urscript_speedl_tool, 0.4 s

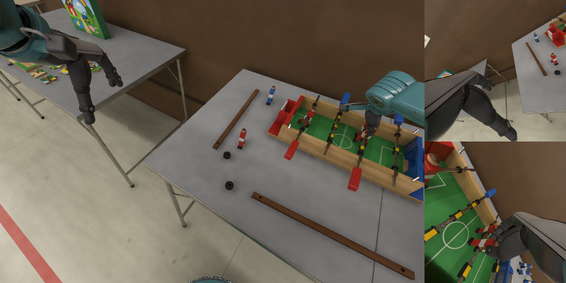R 515 453 422, 30 93 -20, 56 0 83, 13, tips 15 32 124, 21 60 125, 4 61 125. L -214 237 306, 0 100 -3, -8 -3 -100, 96, tips 15 12 123, 21 -106 124, 4 -106 125. Base. Camera 556, 0 77 63, 100 0 0

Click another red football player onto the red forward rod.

speedl(in_tool([0.002, -0.004, 0.005, 0.00, 0.00, 0.00]), a=5) # right
rq_move(254) # right
set_thumb([0.000, 0.000, 0.000]) # right
set_index([0.000, 0.000, 0.000]) # right
set_middle([0.000, 0.000, 0.000]) # right
speedl(in_tool([0.000, 0.000, 0.000, 0.00, 0.00, 0.00]), a=5) # left
rq_move(0) # left
set_thumb([0.000, 0.000, 0.000]) # left
set_index([0.000, 0.000, 0.000]) # left
set_middle([0.000, 0.000, 0.000]) # left
set_base([0.000, 0.000, 0.000])
